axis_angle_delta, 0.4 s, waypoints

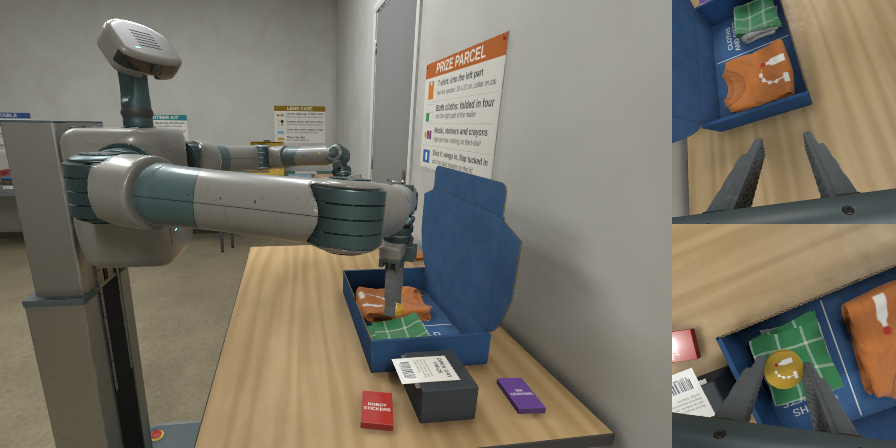R 630 -123 884, 0 0 -100, 50 86 0, 48. L 606 324 971, 14 -47 -87, -97 9 -21, 52. Base. Camera 386 -908 1302, 13 96 -26, 99 -13 1

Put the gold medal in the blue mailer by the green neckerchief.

right position: 2.3 1.9 -5.8; rotation: 0.22 -0.62 0.75 0.7; gripper: 4.4
left position: 0.0 0.0 -0.1; rotation: 0.32 0.91 0.27 0.1
